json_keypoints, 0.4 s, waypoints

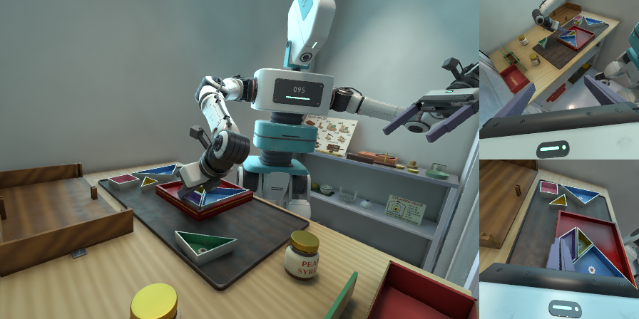R 464 -405 55, -59 -44 -67, -66 75 9, 2. L 502 200 281, 6 -74 -67, -100 -6 -2, 128. Camera 1070 -329 321, -96 12 -25, 10 99 9
{"right": {"points": [534.6, -351.7, 135.8, 470.6, -412.6, 53.9, 456.4, -396.5, 55.9]}, "left": {"points": [494.7, 289.2, 361.7, 427.6, 196.3, 279.6, 575.4, 204.5, 283.1]}}

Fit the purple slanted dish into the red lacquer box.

{"right": {"points": [534.6, -352.0, 135.6, 475.0, -417.8, 53.1, 452.2, -392.0, 56.2]}, "left": {"points": [494.6, 289.2, 361.7, 427.7, 196.1, 279.6, 575.4, 204.5, 283.1]}}
